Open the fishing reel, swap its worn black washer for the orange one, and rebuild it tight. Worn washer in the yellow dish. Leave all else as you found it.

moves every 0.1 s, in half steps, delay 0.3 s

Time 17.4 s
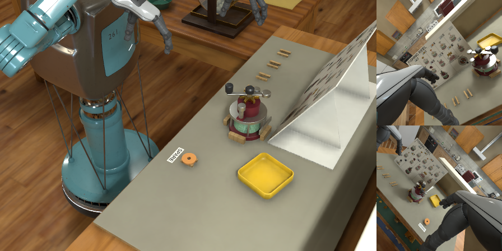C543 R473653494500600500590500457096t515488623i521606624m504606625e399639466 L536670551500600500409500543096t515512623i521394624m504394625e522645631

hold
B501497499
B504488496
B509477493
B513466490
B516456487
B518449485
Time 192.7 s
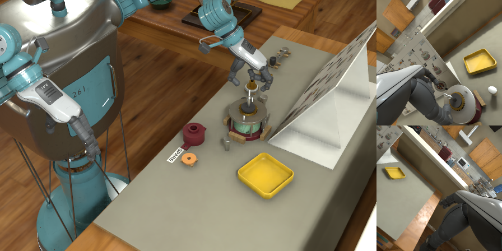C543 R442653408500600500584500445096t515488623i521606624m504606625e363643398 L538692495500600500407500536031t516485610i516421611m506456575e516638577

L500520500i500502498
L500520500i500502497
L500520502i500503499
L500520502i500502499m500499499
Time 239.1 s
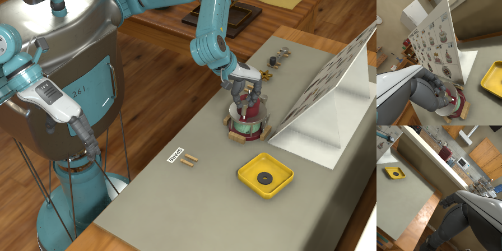C543 R442653408500600500584500445096t515488623i521606624m504606625e363643398 L535696484500600500412500452014t515470624i524442626m506439625e512639544

L500512502t502488497m500504499
L500508502i498509497
hold
L500500500t502487497
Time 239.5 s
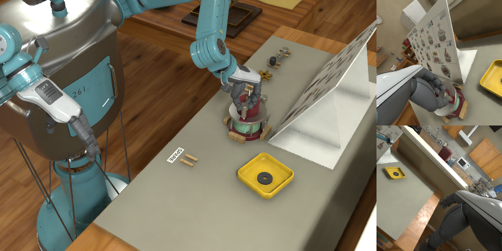C543 R442653408500600500584500445096t515488623i521606624m504606625e363643398 L535698484500600500412500452014t515470624i524442626m506439625e512639544

hold
Lm500504498
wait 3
L500500502500510498500t502485495i498511496m499505498
L500502502500528498500t503482494i498512495m499506497
L502502500500562500500t502481494i497513495m500507497
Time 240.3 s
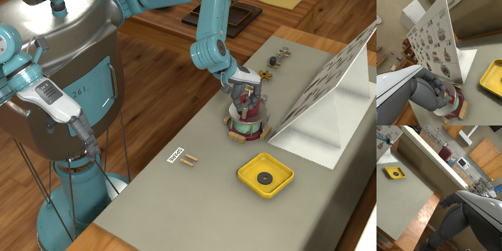C543 R442653408500600500584500445096t515488623i521606624m504606625e363643398 L535698484500600500412500452014t515470624i524442626m507439625e512639544

L502502500500592500500e520498579
L500502500500608500500m500506498
L500502500500612500500
L500502500500614500500e513526599
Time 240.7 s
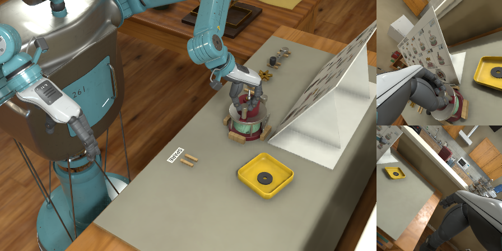C543 R441653408500600500584500445096t515488623i521606624m504606625e363643398 L535698484500600500400500491013t515469624i524442626m507440625e515639554

L500502500500612500500
L500502500500604500500
L500502500500594500500e505530543
L500502500498590502500
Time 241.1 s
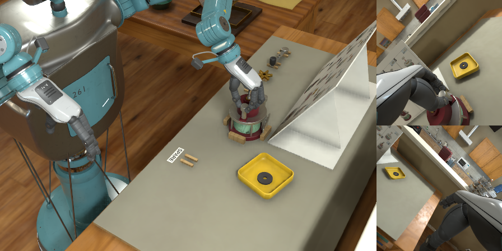C543 R442653408500600500584500445096t515488623i521606624m504606625e363643398 L534698484500600500425500567013t515469624i523442626m506440625e518644574

L500502500500590502500
L500502500500590500500
L500502500500594500500
L500502500500600502500
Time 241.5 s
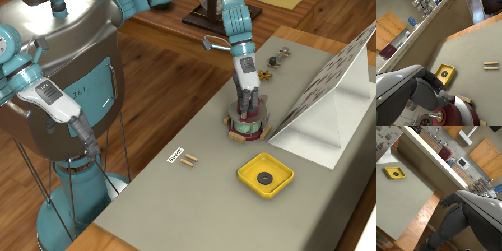C543 R442653408500600500584500445096t515488623i521606624m504606625e363643397 L534698484500600500483500599013t515469624i523442626m506440625e519651579

L500502500500606502500
L500504500500610500500e493516396
L500504500500610500500
L500504500502606500500
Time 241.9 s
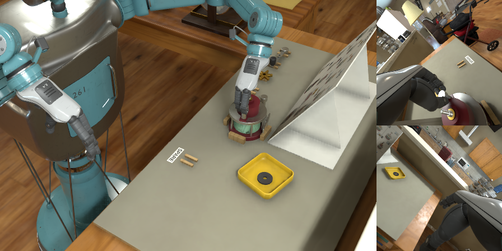C543 R442653408500600500584500445096t515488623i521606624m504606625e363643397 L534698484500600500552500585013t515469624i523442626m506440625e521659567

L500502500502576500500
L498502500502534500500
hold
hold
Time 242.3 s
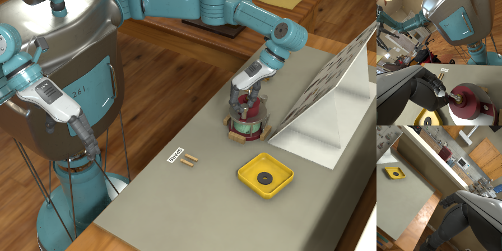C543 R442653408500600500584500445096t515488623i521606624m504606625e363643398 L534699484499600499595501531013t516469624i523442626m506440625e516659543

L502502500t501483495i498512496m500505498
L504502501502490498500t500492498i499505498m500502499
L504500501502454498500t500501500i499500500m500499500e520498565
L504500501500416500500i500499500
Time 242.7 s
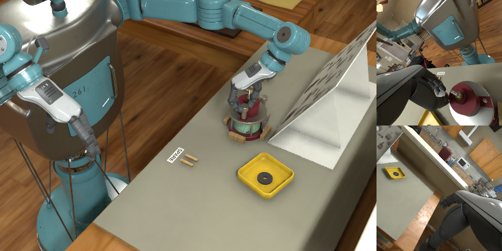C543 R442653408500600500584500445096t515488623i521606624m504606625e363643398 L534699484499600499596501527013t515469624i523442626m506440625e515659541

L502498502500394500500t500502500i500499500m500499500
L502498500500386500500t500503500i500499500m500499500e514490627
L500496500498388502500t500504500i499497499m500497499
L500496502496394501500t500502500e493462588
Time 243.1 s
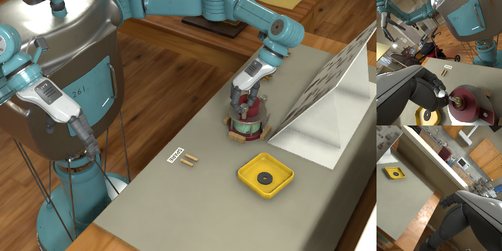C543 R441653408500600500584500445096t515488623i521606624m504606625e363643398 L534698485500600501571499570018t515470624i524439626m506437626e520659560

L500496502498400502500
L498496500498406500500
L498500498498410500500e490456515
L500500498498412500500
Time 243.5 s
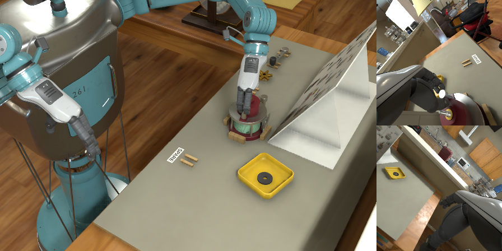C543 R442653408500600500584500445096t515488623i521606624m504606625e363643398 L534698485500600501502499600023t515473624i523435625m506435625e519652578

L500498500498410500500e487446476
L498496500498404500500i500498500
L498500500500394500500
L500506498500386500500e486466407
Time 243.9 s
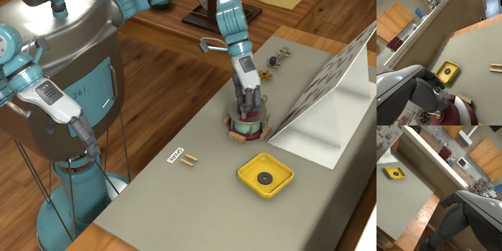C543 R442653408500600500584500445096t515488623i521606624m504606625e363643398 L534698485500600500441500580023t515473624i523435625m506434625e517642577

L502504496500384500500
L498502498500384500500i501500500
L498504500502384500500m500499501e474500390
L498504500502406500500
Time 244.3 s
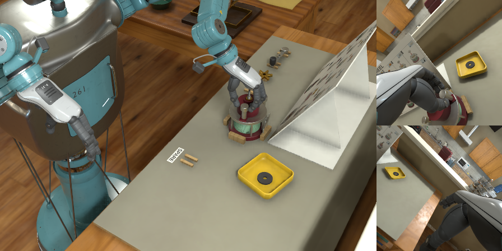C543 R442653408500600500584500445096t515488623i521606624m504606625e363643398 L535698484500600499401500514024t515473624i523434625m506434625e514635560

L496502498502450500500t500499500
hold
hold
hold
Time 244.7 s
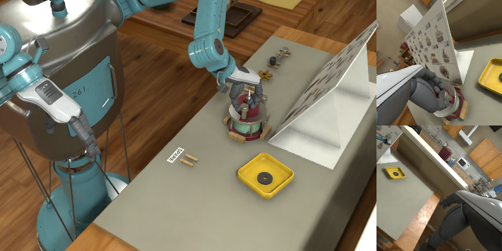C543 R442653408500600500584500445096t515488623i521606624m504606625e363643398 L534699484501600500412501452025t515473624i524434625m506433626e510636544

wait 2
Lt500498500i500502500m500503500
L500500502t500495500i500505500m500506500
Li500505500
L500500500500502500500t500496500i500505500m500506500
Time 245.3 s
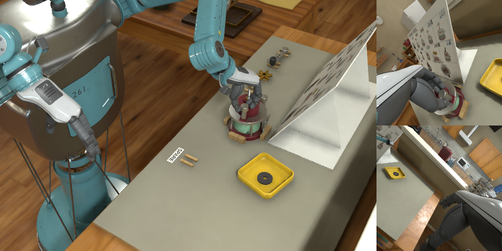C543 R442653408500600500584500445096t515488623i521606624m504606625e363643398 L534699484500600501412501452023t515472624i524434625m506434626e510636543

L500500500500506500500t500499500i500501500m500501500
L500500500500516500500t501492498i499504499m500504498
L500502500500552500500t501485495i498507497m500507496
L500502500500590502500m500506497e521494583
